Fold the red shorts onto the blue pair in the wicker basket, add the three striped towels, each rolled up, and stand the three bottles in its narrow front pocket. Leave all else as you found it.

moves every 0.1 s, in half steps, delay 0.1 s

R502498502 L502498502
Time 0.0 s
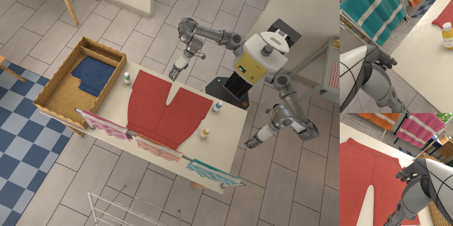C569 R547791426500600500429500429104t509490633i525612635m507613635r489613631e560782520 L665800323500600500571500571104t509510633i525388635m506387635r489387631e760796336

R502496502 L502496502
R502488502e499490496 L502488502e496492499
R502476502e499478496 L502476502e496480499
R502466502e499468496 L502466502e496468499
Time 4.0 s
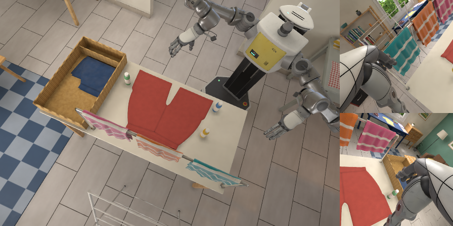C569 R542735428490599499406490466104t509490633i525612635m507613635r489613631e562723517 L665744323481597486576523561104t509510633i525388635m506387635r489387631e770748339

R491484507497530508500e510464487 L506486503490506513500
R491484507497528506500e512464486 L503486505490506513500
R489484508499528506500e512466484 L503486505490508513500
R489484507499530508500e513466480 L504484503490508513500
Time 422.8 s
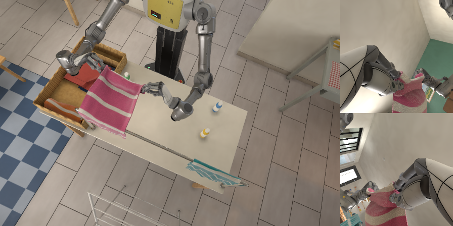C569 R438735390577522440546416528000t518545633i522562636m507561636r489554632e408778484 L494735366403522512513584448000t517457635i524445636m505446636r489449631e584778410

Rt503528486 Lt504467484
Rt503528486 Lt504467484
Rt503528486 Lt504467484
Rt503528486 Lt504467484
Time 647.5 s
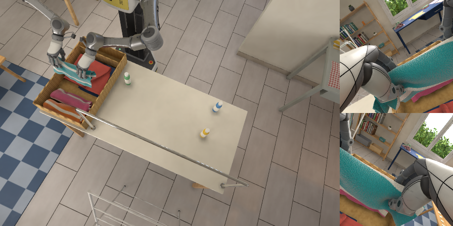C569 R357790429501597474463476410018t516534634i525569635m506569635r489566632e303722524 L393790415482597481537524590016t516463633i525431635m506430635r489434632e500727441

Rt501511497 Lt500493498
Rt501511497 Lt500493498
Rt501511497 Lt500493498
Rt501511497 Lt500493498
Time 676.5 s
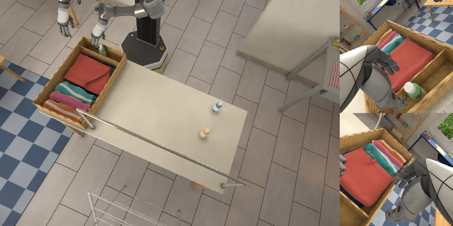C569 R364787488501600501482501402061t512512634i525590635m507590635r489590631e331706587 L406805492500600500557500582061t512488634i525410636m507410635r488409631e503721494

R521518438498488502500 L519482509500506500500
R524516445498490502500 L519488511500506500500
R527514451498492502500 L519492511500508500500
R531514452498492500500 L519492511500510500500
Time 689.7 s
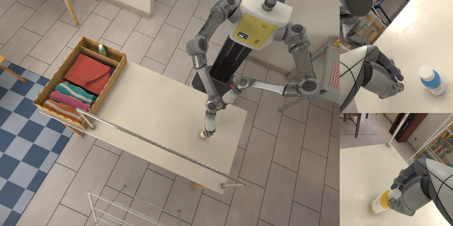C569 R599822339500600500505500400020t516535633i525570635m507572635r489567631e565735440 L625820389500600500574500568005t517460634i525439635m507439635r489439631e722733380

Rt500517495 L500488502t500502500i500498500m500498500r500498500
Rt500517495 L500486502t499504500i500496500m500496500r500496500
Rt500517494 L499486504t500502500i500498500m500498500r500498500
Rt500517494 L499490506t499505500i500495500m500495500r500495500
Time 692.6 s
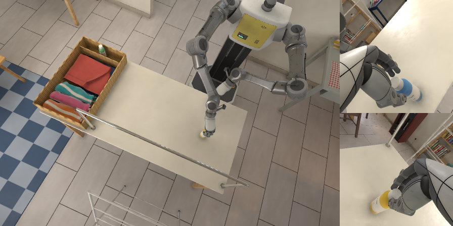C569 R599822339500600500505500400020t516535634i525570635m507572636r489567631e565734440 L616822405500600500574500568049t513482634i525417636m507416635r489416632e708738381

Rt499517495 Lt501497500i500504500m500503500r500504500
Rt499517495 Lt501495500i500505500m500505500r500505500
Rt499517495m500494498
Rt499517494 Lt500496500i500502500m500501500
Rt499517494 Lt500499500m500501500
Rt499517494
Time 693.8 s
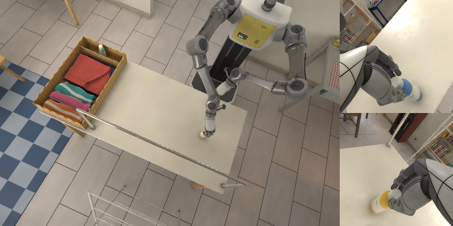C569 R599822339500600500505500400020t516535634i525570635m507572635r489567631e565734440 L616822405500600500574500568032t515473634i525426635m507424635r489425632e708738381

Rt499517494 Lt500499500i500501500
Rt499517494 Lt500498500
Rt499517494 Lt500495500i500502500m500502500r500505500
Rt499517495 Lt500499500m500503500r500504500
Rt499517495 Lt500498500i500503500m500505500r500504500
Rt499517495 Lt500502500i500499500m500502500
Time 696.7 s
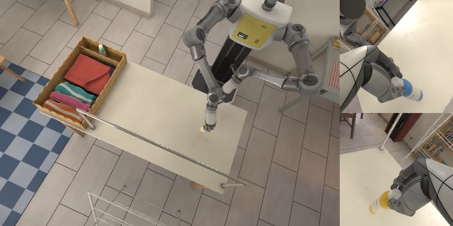C569 R594804346500600499498499400020t516534633i525570635m507572636r489567631e557720447 L623804399500600500570500571019t516466634i525434635m507428636r489436632e718722381

R474460553502508500500t499518494i499488496m499493497r500499500 L546460464500492500500t500488497i499505499
R476460553500508500500t499518494 L542460464500494500500t500488497e551462509
R482462552500508500500t499518495 L535462465498494500500t500488497
R489464549502508500500t499518495m500493498 L527462467498492500500t500489496
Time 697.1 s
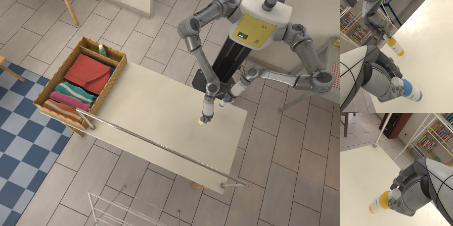C569 R589796357500600499492499400020t516534633i526569635m506571635r489566631e548714456 L632796390499600500566501575019t516466634i525433635m507428636r489436632e730715383

R495466548502508500500t499518494e486470524 L521464469500492498500t499489496
R499466546502508500500t499518494e488470525 L519466468500492498500t499489496
R501468549502510500500t499518494e489476523 L514468470500490500500t499489497
R505470551502510500500t499518494e488476525 L512468469498490500500t499489497
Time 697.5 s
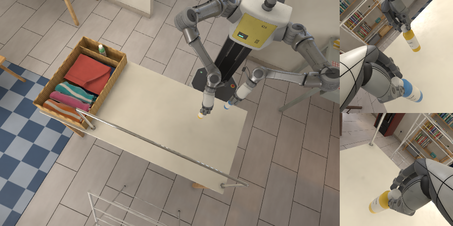C569 R588789367500600499485499401020t516534634i526569635m506571635r489566631e544707463 L636789383499600500561500579019t516466634i525433635m507428636r489436632e736709385

R506470553502508500500t499518494e491476523 L511468467498492500500t499489497
R510472556502508500500t499518494e490476525 L507470465500492500500t499488497
R514470557500508500500t499518494e490478525 L505472464500492500500t499488497
R516472559502510500500t499518494e493480523 L503472466498492500500t499488497
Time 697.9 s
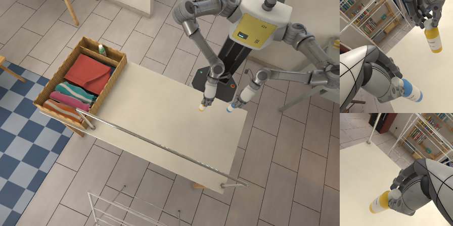C569 R590783379500600499478499402020t516534634i526569635m506571635r489566631e541702470 L638783375500600500556500583019t516466634i524433635m507428636r489436632e738705387

R517476553502508500500t499518494e495482518 L500474470498492500500t499489496
R514482540502506500500t499518494e498486512 L499480478500492500500t499489496
R510490526t499518494e501490504 L498486486t499489496i500505498
Rt499518494 Lt499489497
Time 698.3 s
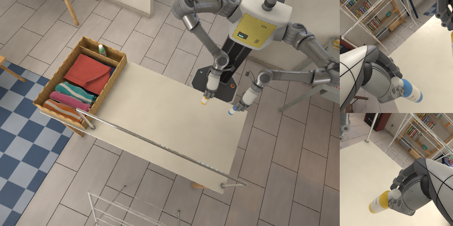C569 R593779388500600499474499404020t516534634i526569635m506571635r489566631e540699474 L638779369500600500552500586019t516466633i525434635m507428636r489436632e738703387

R501496504t499518494 Lt499489497
Rt499518494 Lt499489497
Rt499518494 Lt499489497i499504499
Rt499518494 Lt499489497 B500499500
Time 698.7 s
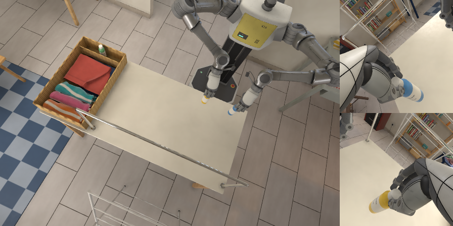C569 R593779388500600500474500404020t516534634i526569635m506571635r489566631e540698474 L637779369500600500552500586019t516466634i525434635m507428636r489436632e738703387

Rt499518494 Lt499489497 B500496500
Rt499518494 Lt499489497 B499491500
Rt499518494 Lt498489497 B498485500
Rt499518494 Lt498489497 B498480500
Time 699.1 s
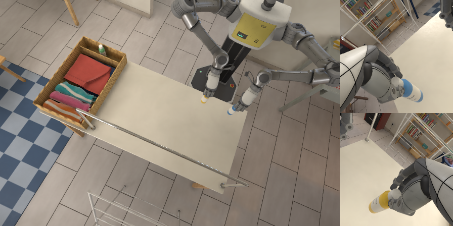C569 R590779390499600500474500403020t516534634i526569635m506571635r489566631e536698475 L635779370499600500552500586019t516466634i525434635m507428636r489436632e735703389

Rt499518494 Lt498489497 B498476500
Rt499518494 Lt498489497 B498472501
Rt499518494 Lt498489497m500507497 B497467501
Rt499518494 Lt498489497 B496462500
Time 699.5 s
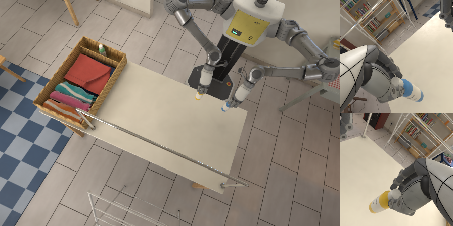C569 R579779395499600500474500403020t516534634i526569635m506571635r489566631e526698481 L624779376500600500552500586019t516466634i525434635m507428636r489436632e724703395

Rt499518494 Lt498489497 B496458500
Rt499518494i497488496 Lt498489497 B496454500
Rt499518494 Lt498489497 B496450501
Rt499518494 Lt498489497 B495447501
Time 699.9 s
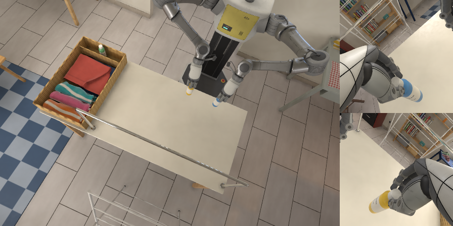C569 R562779405499600500474500403020t516534634i525569635m506571635r489566631e508698490 L606779386500600500552500586019t516467634i525434635m507429635r489436632e706703405

Rt499518494 Lt498489497 B495444500
Rt499518494 Lt498489497 B495440500
Rt499518494 Lt498489497 B494437501
Rt499518494 Lt498489497 B494436501
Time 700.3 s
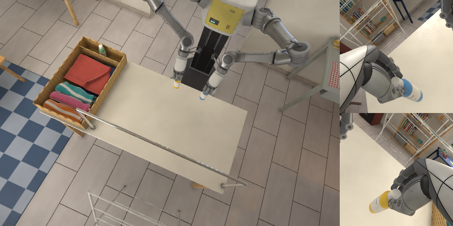C569 R539779417499600500474500403020t516534634i524569635m506571635r489566631e485698503 L583779398500600500551500586019t516467634i525434635m507429635r489436632e683703417

Rt499518494 Lt498489497 B494434500
Rt499518494 Lt498489497 B494431500
Rt499518494 Lt498489497 B494430501
Rt499518494 Lt498489497 B494429501
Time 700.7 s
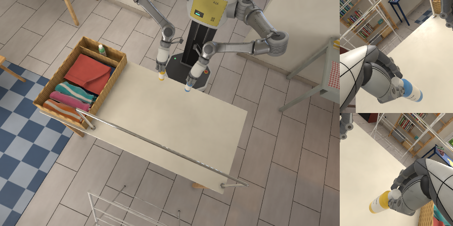C569 R512779431500600500474500403020t516534634i524569635m506571635r489566631e458698517 L556779413500600500551500586019t516467634i525434635m507429635r489436632e657703432

Rt499518494 Lt498489497 B493427501
Rt499518494 Lt498489497 B493427501
Rt499518494 Lt498489497 B494427500
Rt498518494 Lt498489497 B494427500
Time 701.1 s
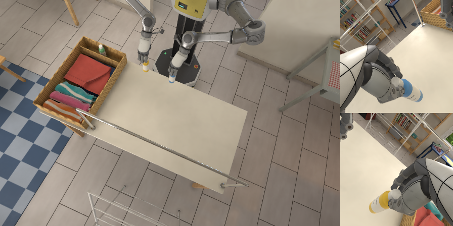C569 R483779447500600500475500403020t516534634i524569635m506571635r489566631e429698532 L528778428500600500551500586019t516467634i525434635m507429635r489436632e628703447

Rt498518494 Lt498489497 B493427501
Rt498518494 Lt498489497 B493428501
Rt498518494 Lt498489497 B494428501
Rt498518494 Lt498489497 B494430501
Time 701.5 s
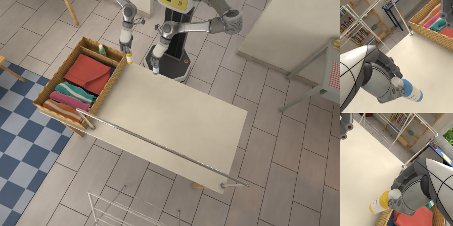C569 R455779461500600500475500403020t516534634i524569635m506571635r489566631e401698546 L500779443500600500551500586019t516467634i525434635m507429635r489436632e600703462

Rt498518494 Lt498489497 B494432500
Rt498518494 Lt498489497 B494435500
Rt498518494 Lt498489497 B494437501
Rt498518494 Lt498489497 B494439501
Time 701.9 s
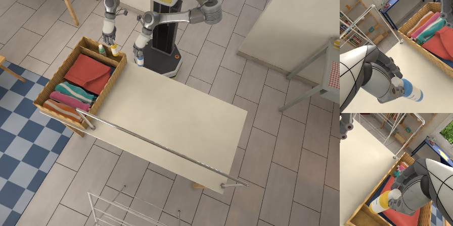C569 R429779475500600500475500403020t516534634i524569635m506571635r489566631e375698560 L474779456500600500551500586019t516467634i525434635m507429635r489436632e574703476

Rt498518494 Lt498489497 B495442501
Rt498518494 Lt498489497 B495446500
Rt498518494 Lt498489497 B495449500
Rt498518494 Lt498489497 B496452500
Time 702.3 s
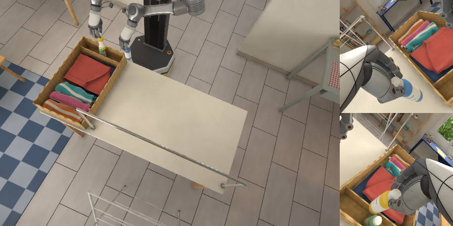C569 R408779486500600500475500403020t516534634i524569635m506571635r489566631e354698571 L452779468500600500551500586019t516467634i525434635m507429635r489436632e553703488

Rt498518494 Lt498489497 B497457501
Rt498518494 Lt498489497 B497461501
Rt497518494i499488496 Lt498489497 B496465500
Rt497518494 Lt498489497 B497470500
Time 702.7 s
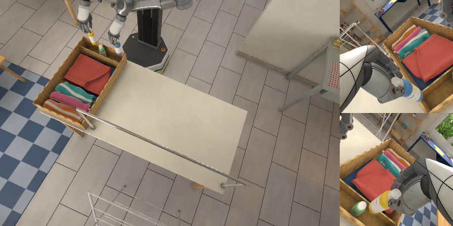C569 R392779494500600500475500403020t516534634i525569635m506571635r489566631e338698579 L437779476500600500550500586019t516467634i525434635m507429635r489436632e537703496

Rt497518494 Lt498489497 B498474500
Rt497518494 Lt498489497 B498479500
Rt497518494 Lt498489497 B498484500
Rt497518494 Lt498489497 B499489500
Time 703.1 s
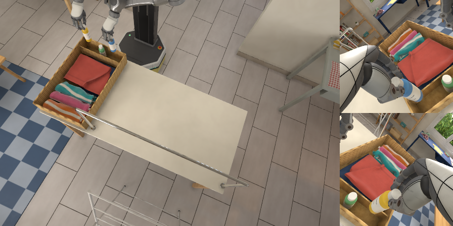C569 R383779499500600500475500403020t516534634i525569635m506571635r489566631e329698583 L428779481500600500550500586019t516467634i525434635m507429635r489436632e529703500

Rt497518494m501494498 Lt497489497 B500493500
Rt497518494 Lt497489497
Rt497518494 Lt497489497
Rt497518494 Lt497489497
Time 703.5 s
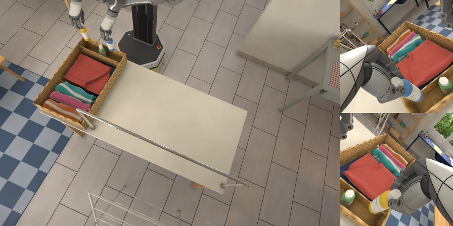C569 R382779499500600500475500403020t516534634i525569635m507571635r489566631e328698584 L427779481500600500550500586019t516467634i525434635m507429635r489436632e527703501

Rt497518494 Lt497489497
Rt497518494 Lt497489497
Rt497518494 Lt497489497
Rt497518494 Lt497489497
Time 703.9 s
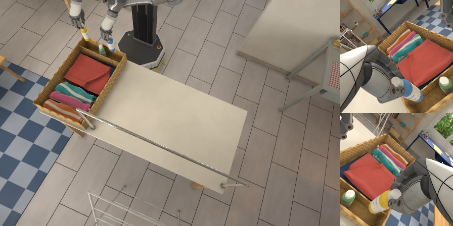C569 R382779500500600500475500403020t516534634i525569635m507571635r489566631e328698584 L427779481500600500550500586019t516467634i525434635m507429635r489436632e527703501

Rt497518494 Lt497489497
Rt497518494 Lt497489497
Rt497518494 Lt497489497
R502502502t497518494 L502502502t497489497
R501512504t497518494 L501512504t497489497
R501524504t497518494 L501524504t497489497
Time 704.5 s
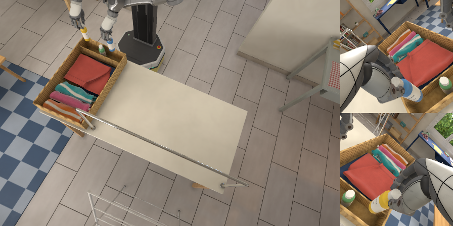C569 R382780499500600500475500403020t516534634i525569635m507571635r489566631e327699584 L427779481500600500550500586019t516467634i525434635m507429635r489436632e527704501

R501536504t498518494 L501536504t497489497
R501544504t498518494 L501546504t497489497
R503546505t498518494 L501548504t497489497
R503544507t498518494e500532484 L501546504t497489497e489532490
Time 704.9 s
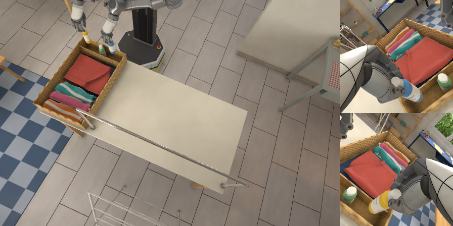C569 R382788500499600500475500403020t516534634i525569635m507571635r489566631e326706581 L427788481500600500550500586019t516467634i525434635m507429635r489436632e526711498

R501544506t498518494e500530486 L501544504t497489497e489530490
R501542504t498518494 L501540504t497489497e493532491
R502542502t498518494 L501542504t497489497e493536491
R502540502t498518494 L502542502t497489497e491534493
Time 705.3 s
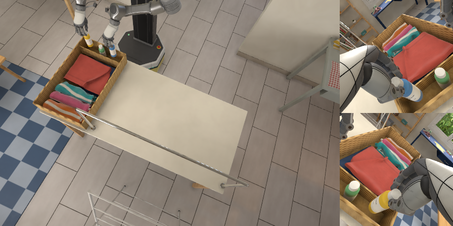C569 R383799500499600500475500403020t516534634i525569635m507571635r489566631e326713578 L427798482500600500551500586019t516467634i525434635m507429635r489436632e524717497

R500538502t498518494 L502540500t497489497e489532494
R500540502t498518494 L502538502t497489497
R502538502t498518494 L499536504t497489497
R501538504t498518494 L502538502t497489497
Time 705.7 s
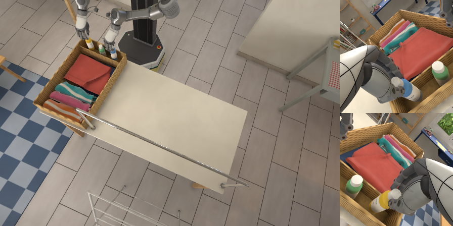C569 R383808500500600500475500403020t516534634i525569635m507571635r489566631e326720576 L427808482500600500550500586019t516467634i525434635m507429635r489436632e523724495

R500536502t498518494 L502536502t497489497
R500532502t498518494 L501532504t497489497
R501524504t498518494e503518492 L502524502t497489497
R502514502t498518494 L502514502t497489497
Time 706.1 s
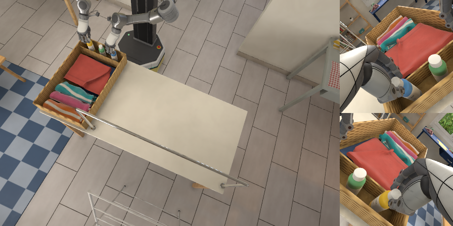C569 R382816500500600500475500403020t516534634i525569635m507571635r489566631e326726575 L427816482500600500550500586019t516467634i525434635m507429635r489436632e522730495

R502506502t498518494 L502506502t497489497
Rt498518494 Lt497489497
Rt498518494 Lt497489497
Rt498518494 Lt497489497
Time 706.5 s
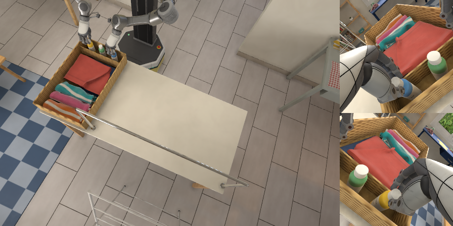C569 R383818500500600500475500403020t516534634i525569635m507571635r489566631e326727575 L427818482500600500550500586019t516467634i525434635m507429635r489436632e522731495

Rt498518494 Lt497489497
Rt498518494 L500498502t497489497
R500498502t498518494 L500500502t497489497
R500500502t498518494 L502502502t497489497
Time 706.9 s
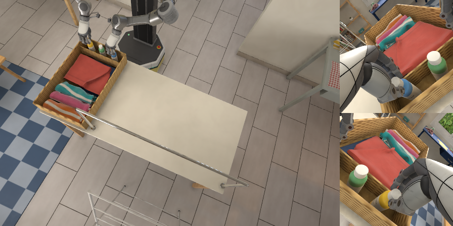C569 R383818500500600500475500403020t516534634i525569635m507571635r489566631e326727575 L427818482500600500550500586019t516467634i525434635m507429635r489436632e522731495

R500502502t498518494 L502502502t497489497
R502502502t498518494 L502502502t497489497
R502502502t498518494 L500502502t497489497
R502502502t498518494 L500502502t497489497
